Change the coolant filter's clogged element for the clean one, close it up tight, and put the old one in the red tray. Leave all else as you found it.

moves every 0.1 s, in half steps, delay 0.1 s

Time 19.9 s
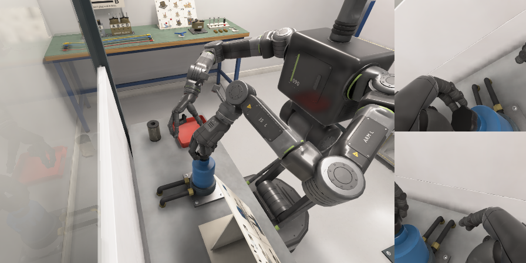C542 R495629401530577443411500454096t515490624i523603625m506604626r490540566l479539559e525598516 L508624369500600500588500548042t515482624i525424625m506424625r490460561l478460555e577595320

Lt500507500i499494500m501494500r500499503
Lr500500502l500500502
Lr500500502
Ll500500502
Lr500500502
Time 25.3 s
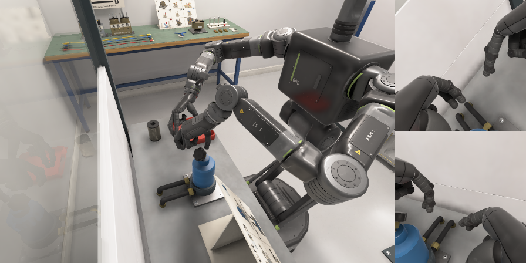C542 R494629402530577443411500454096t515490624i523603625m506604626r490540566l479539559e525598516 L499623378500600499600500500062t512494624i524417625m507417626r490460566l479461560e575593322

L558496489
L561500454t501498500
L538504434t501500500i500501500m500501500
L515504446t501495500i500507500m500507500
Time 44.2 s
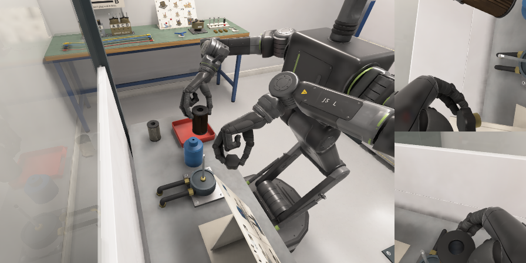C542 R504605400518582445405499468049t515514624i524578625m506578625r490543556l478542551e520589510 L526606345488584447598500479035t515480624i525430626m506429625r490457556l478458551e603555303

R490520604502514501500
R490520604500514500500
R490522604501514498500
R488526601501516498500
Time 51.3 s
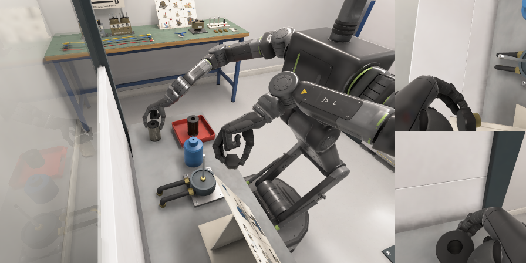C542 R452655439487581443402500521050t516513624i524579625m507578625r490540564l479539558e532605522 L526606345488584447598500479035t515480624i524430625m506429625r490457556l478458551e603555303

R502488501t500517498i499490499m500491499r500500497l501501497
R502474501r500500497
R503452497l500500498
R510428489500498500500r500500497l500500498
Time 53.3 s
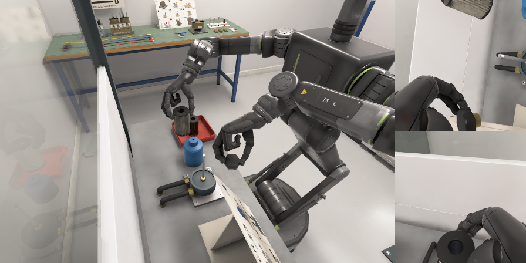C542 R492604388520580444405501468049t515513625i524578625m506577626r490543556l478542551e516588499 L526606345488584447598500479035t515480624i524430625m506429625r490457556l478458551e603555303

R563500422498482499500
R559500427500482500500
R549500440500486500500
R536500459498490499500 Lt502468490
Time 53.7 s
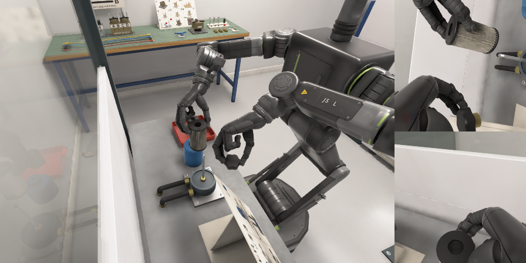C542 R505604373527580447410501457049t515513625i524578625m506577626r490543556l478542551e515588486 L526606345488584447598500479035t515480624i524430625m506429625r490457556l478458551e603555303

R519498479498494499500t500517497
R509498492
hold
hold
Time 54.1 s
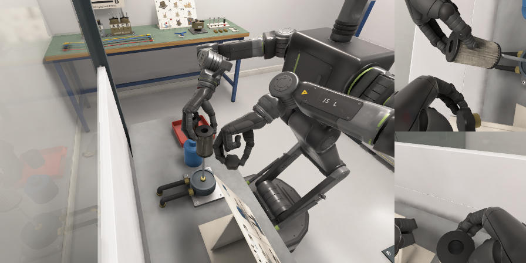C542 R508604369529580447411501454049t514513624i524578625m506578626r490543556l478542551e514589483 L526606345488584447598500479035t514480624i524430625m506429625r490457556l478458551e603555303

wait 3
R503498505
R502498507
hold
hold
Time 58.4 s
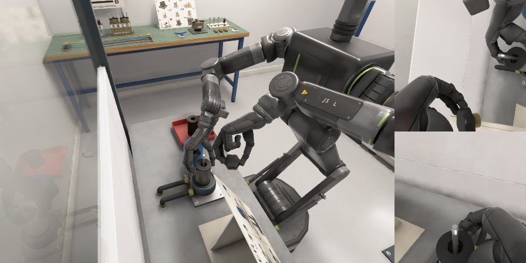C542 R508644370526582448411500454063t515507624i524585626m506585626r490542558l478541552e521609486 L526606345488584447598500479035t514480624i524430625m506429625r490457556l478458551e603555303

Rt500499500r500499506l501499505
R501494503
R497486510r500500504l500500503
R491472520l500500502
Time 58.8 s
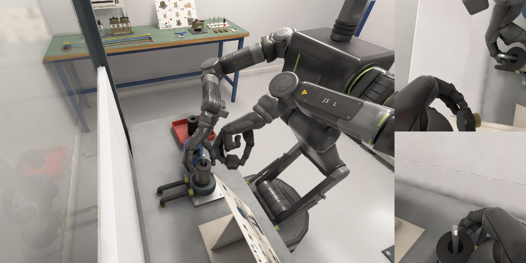C542 R507643370526582448411500454066t515506624i524587625m506587626r490541564l479540557e521608486 L526606345488584447598500479035t514480624i524430625m506429625r490457556l478458551e603555303

R483450539r500500502l500500502
R479440558500502500500t500497500i500504500m500504500
R478456581494508498500t500492500i500509500m500509500
R478482600489514494500t500487500i500514500m500514500
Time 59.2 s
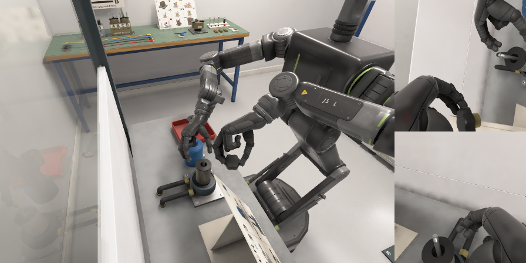C542 R503633381525581447410499457073t515503624i524591626m506591626r490540566l478540559e520602497 L526606345488584447598500479035t514480624i524430625m506429625r490457556l478458551e603555303

R479508611485518493500t500487499i499510500m500513500
R480518609485520495500
R484522602485518495500i500503499
R486520590487516494500
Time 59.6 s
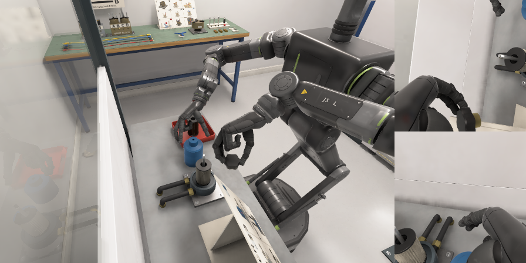C542 R498636404520573435405499470096t515490624i523602625m506604626r490541566l478540559e529604520 L526606345488584447598500479035t514480624i524430625m506429625r490457556l478458551e603555303

R491514568491512495500
R494508544494508498500
R498502520 Lt505468490
hold
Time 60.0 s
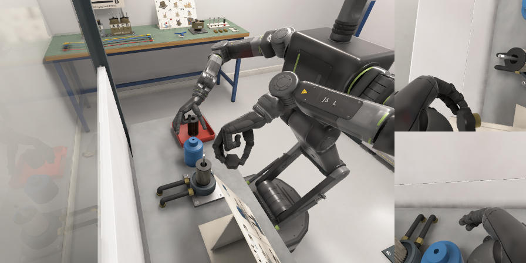C542 R496638414517570430403500476096t515490623i524604625m506604626r490541566l478540559e535603529 L526606345488584447598500479035t515480624i524430625m506429625r490457556l478458551e603555303

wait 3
R503498499
hold
hold
R503500499
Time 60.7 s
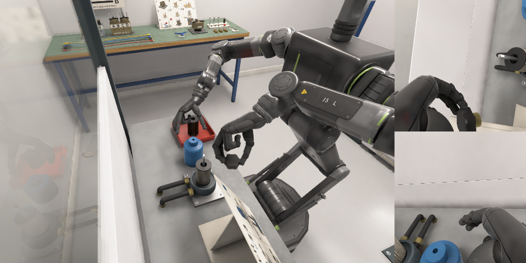C542 R496638414517570430403500476096t515490623i524604625m506604626r490541566l478540559e535603529 L526606345488584447598500479035t516480624i524430625m506429625r490457556l478458551e603555303

R502510494 Lt502468490i498516496
R503524490
R506544483
R507556479
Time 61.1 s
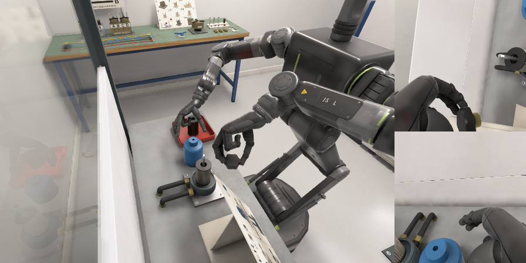C542 R496644412517570430403500476096t515490623i524604625m506604626r490541566l478540559e535607527 L526606345488584447598500479035t515480624i524430625m506429625r490457556l478458551e603555303

R507558477
R507548477
R507540477
R507536479t500506501i500495501m500498500
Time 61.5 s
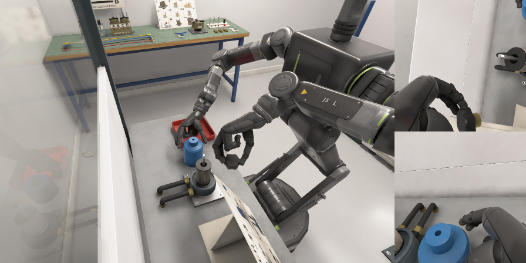C542 R498655407517570430403500476096t515490623i524604625m506604626r490541566l478540559e536614522 L526606345488584447598500479035t515480624i524430625m506429625r490457556l478458551e603555303

R506530481t500512501i500489501m500493500
R506522483t500514501i500486501m500489500
R505512491t500512500i500489500m500489500
Rt499500500i500495500m500489500
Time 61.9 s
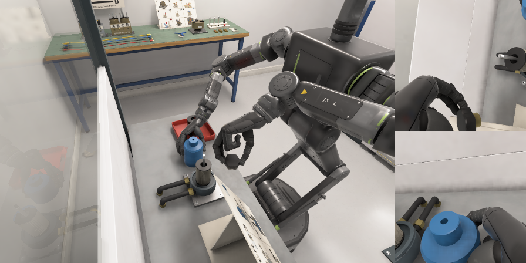C542 R498660404517570430403500476077t515501624i524592626m506594626r490541566l478540559e537619518 L526606345488584447598500479035t515480624i524430625m506429625r490457556l478458551e603555303

Rt500501500i500501500m500497500
Rt500514500i499495500m500496499r500500499
Rt501529499i499490501m500492499r500500497l501500498
Rt502537496i499484500m500486498
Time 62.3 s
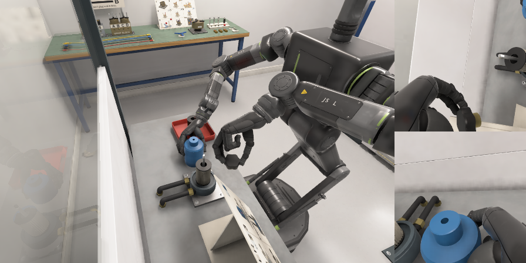C542 R499660404517570431403500476075t515502624i524592625m506592625r490541565l479540559e537619518 L526606345488584447598500479035t515480624i524430625m506429625r490457556l478458551e603555303

R500496500r500500497l501500497
R500484500i499482500m500484498r500500497
R500466500l500500498
R500440500498500499500t502534496r500500497l500500498e482466509
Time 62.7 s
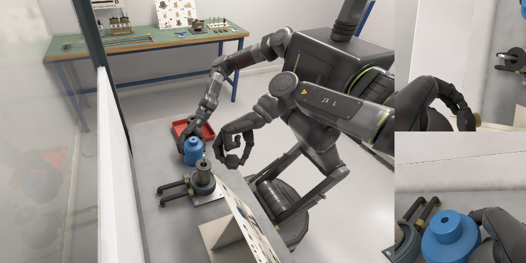C542 R498658403517570431403500476074t515503624i524592626m506592625r490540561l479540555e536617518 L526606345488584447598500479035t515480624i524430625m506429625r490457556l478458551e603555303

R501418503498498499500e476454509
R502402501500496500500r500501497l500501498
R500396500500492500500
R500392500500490500500r500501498l500501498
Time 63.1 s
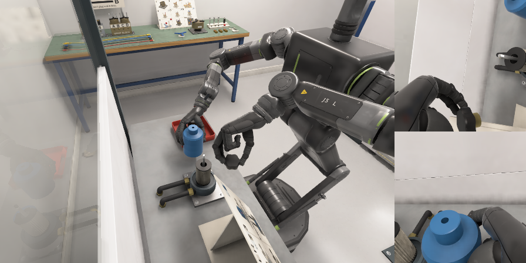C542 R498639403519569431404500473074t514503625i524592626m506592625r490541558l479541553e531607520 L526606345488584447598500479035t515480624i524430625m506429625r490457556l478458551e603555303

R503394499500490500500
R503394490500490500500t503534496r499501498l500501498
R507402477500490500500
R513416454500488500500 Lt502468490
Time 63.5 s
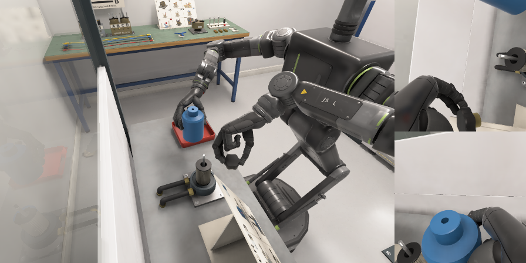C542 R499617401524570432406500467074t514503625i524592626m506592625r490542556l478542551e526596519 L526606345488584447598500479035t515480624i524430625m506429625r490457556l478458551e603555303

R520436431500488500500
R524462413499488502500
R526484405499490502500
R526496407500492500500
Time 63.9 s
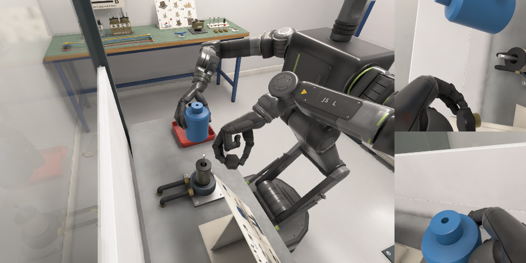C542 R504609384530570435409500458074t514503625i524592626m506592625r490542556l478542551e519595503 L526606345489584447598500479035t514480624i524430625m506429625r490457556l478458551e603555303

R524498419500494500500
R519500441499494502500
R512498462
R506498483
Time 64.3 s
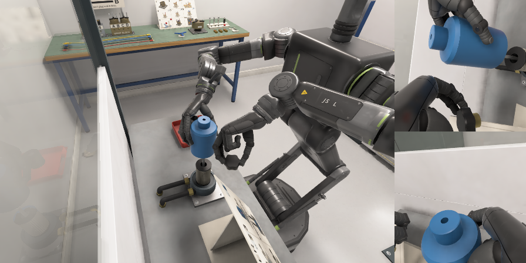C542 R507609370532570437411500454074t514503625i524592626m506592625r490542556l478542551e516595489 L526606345488584447598500479035t514480624i524430625m506429625r490457556l478458551e603555303

hold
hold
Rt504534496r500501500
hold
hold
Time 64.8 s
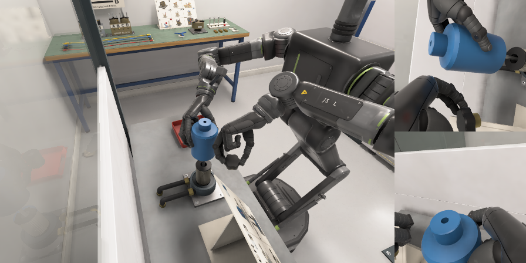C542 R508610369532570436411500455074t515503625i524592626m506592625r490542556l478542551e516596488 L526606345488584447598500479035t514480624i524430625m506429625r490457556l478458551e603555303

R503496505
hold
hold
hold
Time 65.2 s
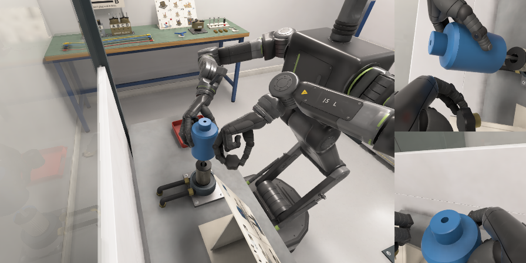C542 R508610370532570436411500455074t515503625i524592626m506592625r490543556l478542551e516596489 L526606345488584447598500479035t514480624i524430625m506429625r490457556l478458551e603555303

R503510503499500497500
R504526506
R503548505
R503566503
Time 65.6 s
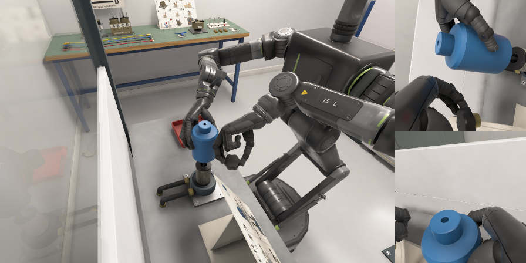C542 R508615370533569436411500455074t515503625i524592626m506592625r490543556l478542551e517599490 L526606345488584447598500479035t514480624i524430625m506429625r490457556l478458551e603555303

R501582503
R501586503
R501584503
R503572503
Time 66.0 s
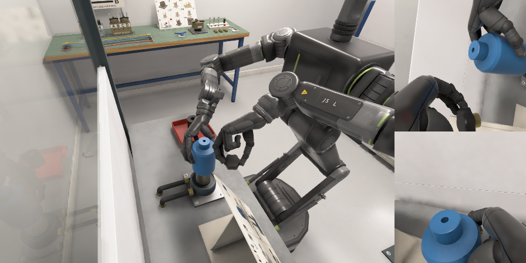C542 R508634370533569436411500454074t515503625i524592626m506592625r490543556l478542551e521609491 L526606345488584447598500479035t514480624i524430625m506429625r490457556l478458551e603555303

R501558503
R501542503
R501534503
R501530503
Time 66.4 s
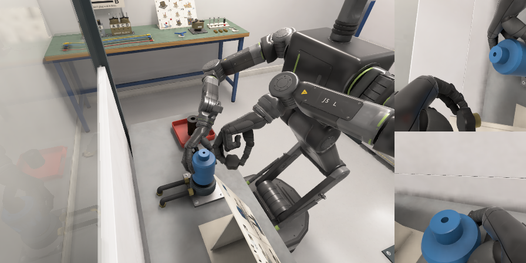C542 R508645370533569436411500455074t515503625i524592626m506592625r490543556l478542551e524614491 L526606345488584447598500479035t514480624i524430625m506429625r490457556l478458551e603555303

R501524503
R501516503
R501506503
hold
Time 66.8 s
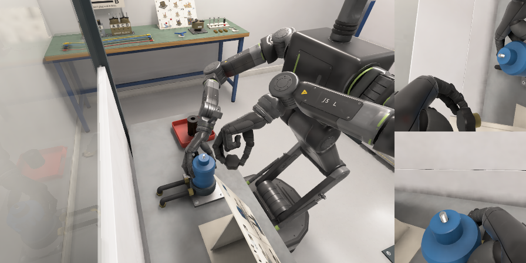C542 R508649370533569436411500455074t516503625i524592626m506592625r490543556l478542551e525616491 L526606345488584447598500479035t514480624i524430625m506429625r490457556l478458551e603555303

hold
R501500503t501518500i500491501m499492500
Rt501500500i499500500m500499500
Rt500499500i500501500m500501500
Rt500499500i500501500m500501500
Rt500499500i500502500m500502500
Rt500498500i500503500m500503500
Rt500491500i500508500m500508500r500500503l500499503
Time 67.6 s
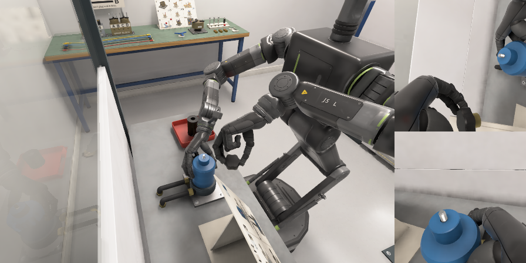C542 R508649370533569436411500455080t516500624i524595626m506595625r490543556l478542551e525616491 L526606345488584447598500479035t514480624i524430625m506429625r490457556l478458551e603555303

Rt500489499m500510500r500499504
Ri500505500m500507500r500498507l501498506
Ri500502499
Rt499499500r500501503l500500503
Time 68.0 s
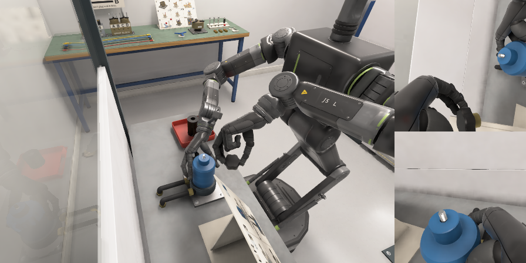C542 R508649370533569436411500455096t516489624i524603625m506605625r490541563l479540556e525616491 L526606345488584447598500479035t514480624i524430625m506429625r490457556l478458551e603555303

Ri500502499r500500502l500500502
Ri500503499r500500502l500500502
Ri500504499r500499502
Ri500504499
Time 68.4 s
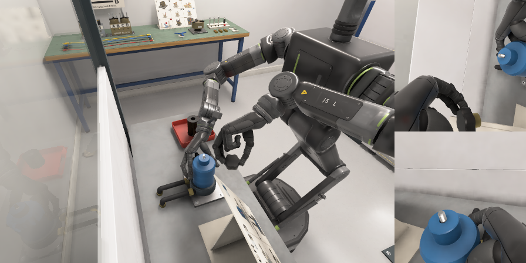C542 R508649370533569436411501455096t515489623i524603625m506605625r490541565l478540559e525616491 L526606345488584447598500479035t514480624i524430625m506429625r490457556l478458551e603555303

Ri500503499l501499501
R499492504i500501500 L498500508
R496484511 L491502516
R490472526i500499500 L479504531497500501500
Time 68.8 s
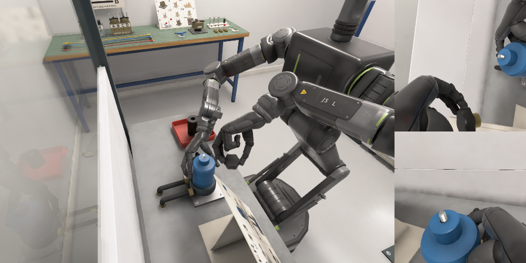C542 R508648371533569436411500455096t515489623i524606624m506605625r490540566l479539560e525615492 L526606346488584447598500479035t514480624i524430625m506429625r490457556l478458551e601555304

R480460542 L468506548494500504500
R474450555502500501500e485450548 L456508564492500504500
R471444564504498501500 L450510572492500504500
R471442571507498504500 L451514573492500504500e420494565
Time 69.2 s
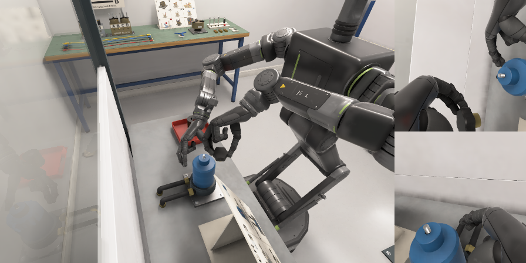C542 R502639381533570437411500455096t515489623i524605624m506605625r490540566l479539560e522606501 L516608358487581443598501479035t514480624i524430625m506429625r490457556l478458551e586554313

R470442572507500504500 L456520566492500504500
R474448569507500504500 L468526548494500504500
R476452562507500504500 L482534530
R481462546508498502500 L492534512
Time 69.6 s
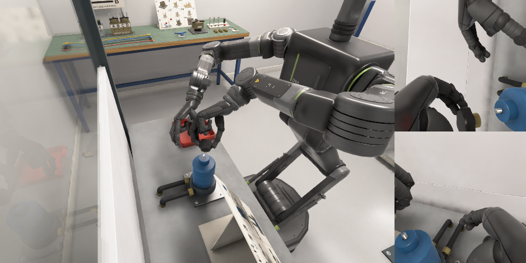C542 R496628397530575440411500455096t515489623i524605624m506605625r490540566l479539560e523596513 L508614369485578440598502479035t514480624i524430625m506429625r490457556l478458551e574556323

R488472532506498502500 L499532504
R494484517 L502522501
R499492508 L503508499
R502496501
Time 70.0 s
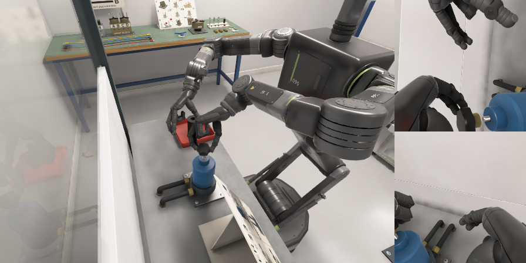C542 R494624401530576443411500454096t515489623i524605624m506605625r490540566l479539560e523592516 L508619369485578440598503479035t514480624i524430625m506429625r490457556l478458551e572559324

R503498499
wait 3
R501500496 L503498499
hold
hold
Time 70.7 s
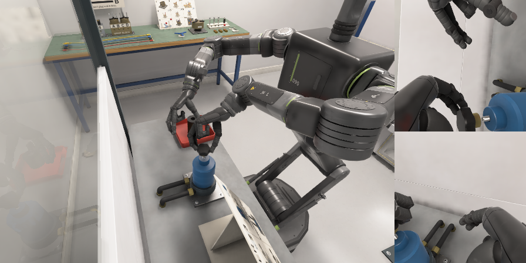C542 R493625401530576443411500454096t515489623i524605624m506605625r490540566l479539560e523592516 L508619369485579440598503479035t514480624i524430625m506429625r490457556l478458551e572559324

hold
L504502499
L506508502
L506510502
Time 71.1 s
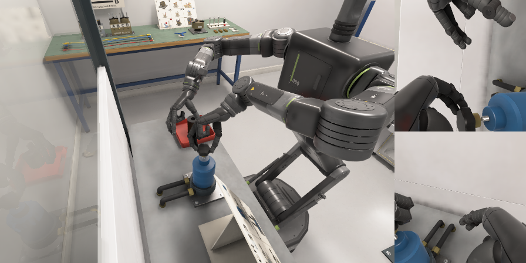C542 R493625401530576443411500454096t515489623i524605624m506605625r490540566l479539560e523592516 L508620369485579440598503479035t514480624i524430625m506429625r490457556l478458551e572560324

L504508501
L502506501
L503506499
hold
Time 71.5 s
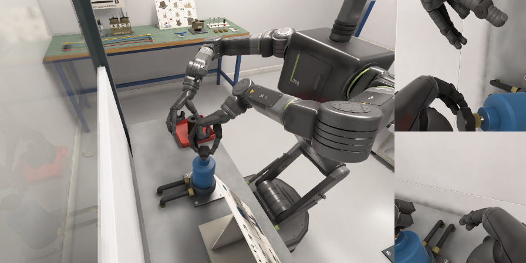C542 R493625401530576443411500454096t515489623i524605624m506605625r490540566l479539560e523592516 L508622370485578440598503479035t514480624i524430625m506429625r490457556l478458551e571561324

L503500499
hold
hold
L503502499
L503504499500502500500t504468490i498515496
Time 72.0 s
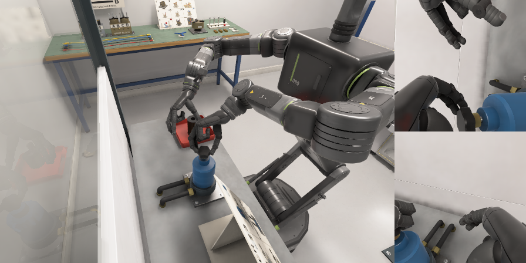C542 R493625401530576443411500454096t515489623i524605624m506605625r490540566l479539560e523592516 L508623370485579440598503479035t514480624i524430625m506429626r490457556l478458551e571562324

L505504497500516500500e513494487
L506504494500532500500
R503498497 L506502494500540500500
L506502494500540500500
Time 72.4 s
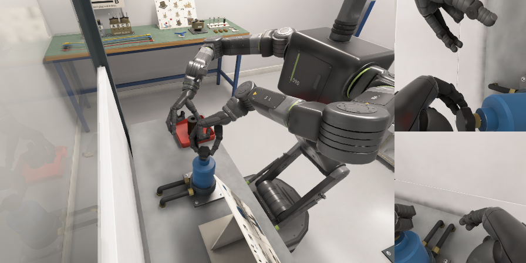C542 R493625401530576443411500454096t515489623i524605624m506605625r490540566l479539560e523592516 L508623370476578443593503464035t514479624i524429625m506429625r490457556l478458551e576561319

L506502494500540500500
L504502493500540500500
L504502493502540501500e546498462
L505502491502540501500e544496468
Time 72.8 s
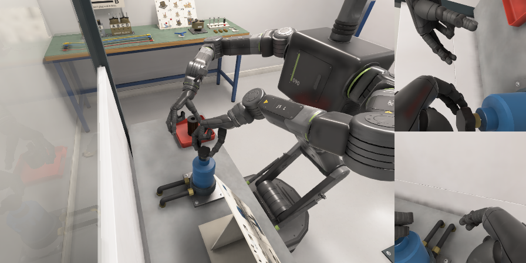C542 R494625401530576443411500454096t515489623i524605624m506605625r490540566l479539560e523592516 L509623370461578452579502439035t514480624i524430625m506429625r490457556l478458551e585560312

L505502491500540500500e540496473
L502502492500540500500e536490478
L502502492502540501500
L503504490502540501500
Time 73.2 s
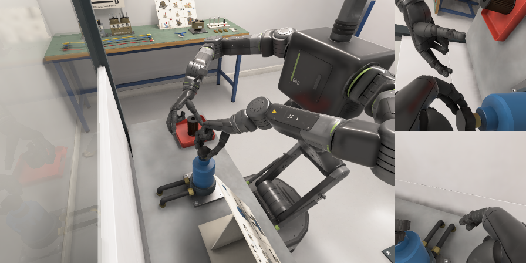C542 R494625401530576443411500454096t515489623i524605624m506605625r490540566l479539560e523592516 L509623370448578465558502419035t514479624i524429625m506429625r490457556l478458551e592558307

L502504492501540498500
L502504492501540498500
L502504494500540500500
L498502493502538501500e474392567
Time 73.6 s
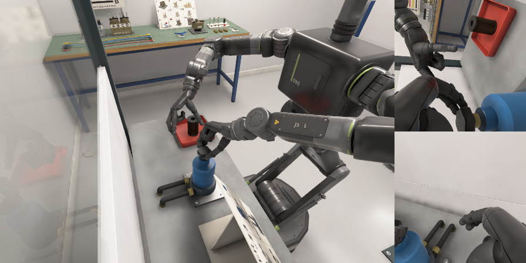C542 R494625401530576443411500454096t515489623i524605624m506605625r490540566l479539560e523592516 L509623370440578482532503405035t514479624i524429625m506429625r490457556l478458551e595546310

L498500493502528501500e478424554
L500502494499520497500e491476520
L499502496498514499500
L499502496500514500500
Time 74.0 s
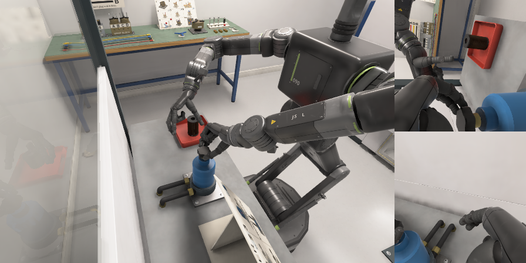C542 R494625401530576443411500454096t515489623i524605624m506605625r490540566l479539560e523592516 L509623369438578494513503401035t515479624i524429626m506429626r490457556l478458551e592537316

L499502496500514500500e493504502
L499502496501516498500e494508498
L497502495501526498500
L500502494500530500500e489512501
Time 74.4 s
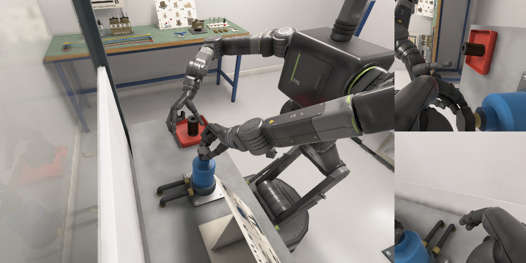C542 R494625401530576443411500454096t515489623i524605624m506605625r490540566l479539560e523592516 L509623369438578502501503400035t515479624i524429626m506429626r490457556l478458551e591537317

L499498496500520500500
L499496497e499506497
L499496497e501504496
hold
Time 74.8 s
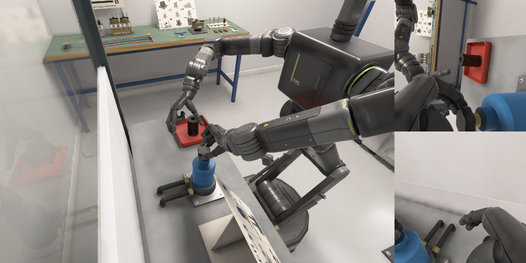C542 R493625401530576443411500454096t515489623i524605624m506605625r490540566l479539560e523592516 L509623369439578509489503401035t515479624i524429626m506429626r490457556l478458551e591538316

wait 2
L501494498
L501492498
Le506502496
hold
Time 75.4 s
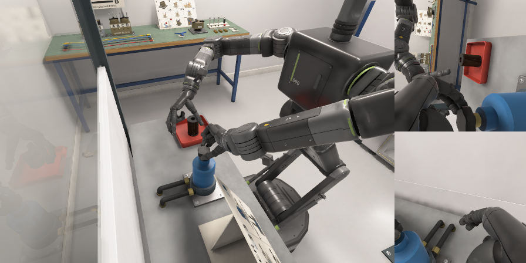C542 R493625401530576443411500454096t515489623i524605624m506605625r490540566l479539560e523592516 L509623369439579509489503401035t515479624i524429626m506429626r490457556l478458551e591539316

hold
Li498517495m499517494
Lt502476494i498513497m499513496
L501494498t501492499i499504499m500505499
L501496498t500501500i500499500m500499500
L501498498t500501500i500499500m500499500e502506494
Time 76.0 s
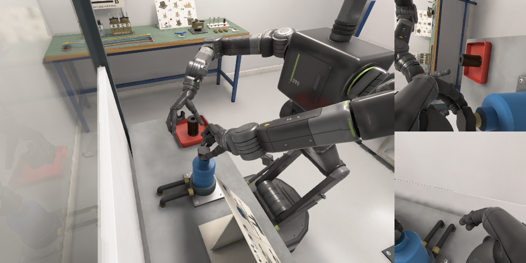C542 R493625401530576443411500454096t515489623i524605624m506605625r490540566l479539560e523592516 L509623369439578509489503401038t515480624i524427626m506427626r490457556l478458551e591539316

Lt500502500i500499500m500499500e502506494
Lt500502500i500498500m500498500
Lt500505500i500495500m500495500r500501501l500501501
L502498501500494500500t500509500i499489499m500490499r500501502l500500503
